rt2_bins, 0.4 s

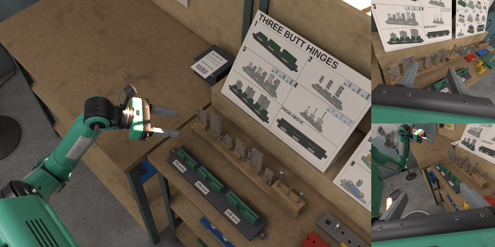R 374 -251 316, 22 90 -38, 96 -26 -5, 110. L 526 250 253, 76 -52 -39, -55 -83 4, 62. Base. Camera 174 -311 1227, 32 46 -83, 77 -64 -5

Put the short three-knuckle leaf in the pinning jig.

0 128 127 128 128 128 128 0 152 68 106 137 145 166 168 128 128 128
